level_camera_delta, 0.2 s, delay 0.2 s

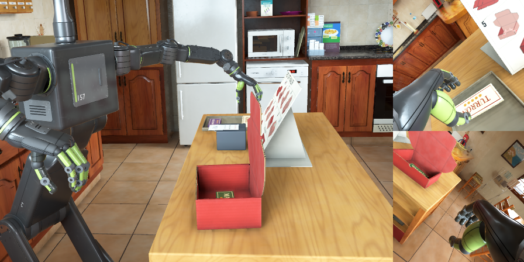R -263 310 782, 14 99 2, 99 -15 5, 34, tips 15 23 124, 20 72 126, 4 72 126, -13 72 121, -27 74 109. L 218 409 1960, 1 100 0, -99 1 15, 64, tips 15 -8 124, 21 -86 126, 4 -86 125, -13 -87 122, -28 -89 109. Base. Camera 518, -1 27 96, 100 4 0

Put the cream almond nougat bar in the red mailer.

R500500500500500500501t500500500i500500500m500500500l500500500 L498547498500498500503t500502500i500499500m500498500r500498499l500499500 B500500500
